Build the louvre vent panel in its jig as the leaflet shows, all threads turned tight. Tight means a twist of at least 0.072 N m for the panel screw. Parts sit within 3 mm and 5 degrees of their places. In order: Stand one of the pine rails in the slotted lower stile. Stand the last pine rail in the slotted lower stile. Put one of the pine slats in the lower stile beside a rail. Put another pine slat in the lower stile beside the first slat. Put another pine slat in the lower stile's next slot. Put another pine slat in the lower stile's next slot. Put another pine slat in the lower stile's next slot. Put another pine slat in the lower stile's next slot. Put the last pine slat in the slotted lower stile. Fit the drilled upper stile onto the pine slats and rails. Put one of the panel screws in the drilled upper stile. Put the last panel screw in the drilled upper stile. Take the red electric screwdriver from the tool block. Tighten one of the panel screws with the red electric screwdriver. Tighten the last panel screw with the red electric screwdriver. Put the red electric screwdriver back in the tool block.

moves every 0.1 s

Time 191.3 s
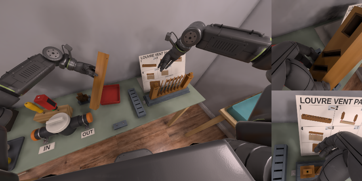C552 R535581350453582467514544588059t512503604i518575606m503574606r489575602l477574592e609537291 L451586343583534456484440422030t514482604i525441606m502440605r489440603l477446591e388563271 E490552

R485501495485513516500t501501500 L537491506481483497500
R485501495485512516500 L537492507480483497500
R485501495485512516500 L538491507480483497500i492527489m502514495r501509497
R485502495485512516500 L538492507480483498500
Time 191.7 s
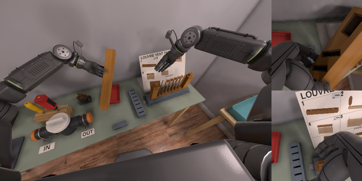C552 R530581349435566462517561578058t513504604i518575605m503574606r489575602l477574592e609539292 L463583346591523466495424435030t514482604i520440606m503440605r489441602l477446591e391562275 E490552

R485502495485513516500 L538492506481483498500
R485502494485513516500 L538491506481483498500
R485501494486513516500 L538491506481483497500t504456477i501527490r501506498
R484502494485513516500 L537491506481483497500
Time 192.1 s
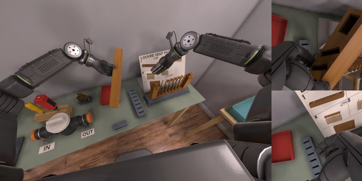C552 R525581347420547463515575564058t513504604i517575605m503574606r489575602l477574592e609542292 L475580349597516479504413452029t515482604i516440606m504440605r490442602l477446591e395560279 E490552

R484502494485512516500 L533492505482485497500
R484502494485512516500 L528493504485487498500
R484502494485513516500e500507501 L518495502490491499500
R484502494485513516500 L510497500
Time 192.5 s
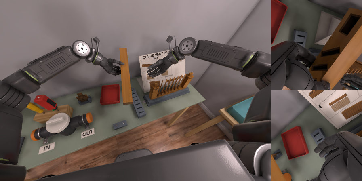C552 R519581346409526469508587549058t513504604i517575605m503574606r489575602l477574592e609545292 L484579351599511491508406466029t514482604i516440606m504440605r490442602l477446591e399558283 E490552

R483503493485513516500
R483503493486512515500
R485503494487511514500
R487502494489509512500 Lt503456477i501527489r500505499
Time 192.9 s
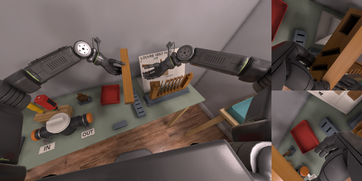C552 R514582345402506479499594535058t513504604i517575605m503574606r489575602l477574592e610548291 L484579351599511491508406467029t514482604i517440606m504440605r490442602l477446591e400558284 E490552

R491501496492507508500
R495500497
hold
Lt511455477i489522491r500510497
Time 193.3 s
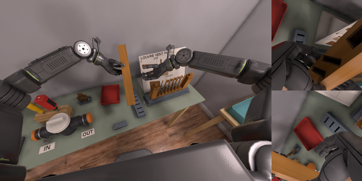C552 R512582344401500483495595530058t513504604i517575605m503574606r489575602l477574592e610550291 L484579351599511491508406467028t506483604i528445604m505439606r490436603l477446591e400558284 E490552

Lt514455477i488522491m499515494
hold
hold
L499499498499500499500t511455476i502524491r501507499l500499500
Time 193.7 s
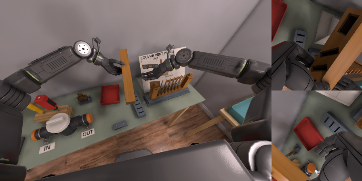C552 R512582344401500483495595530058t513504604i517575605m503574606r489575602l477574592e610550291 L484579351599511491508406467029t515482604i512440605m503441605r490442601l477447591e400558284 E490552

R499499498
R498499498 Lt504456477i504526491
Lt501457477i502528490r500504499
L500499499
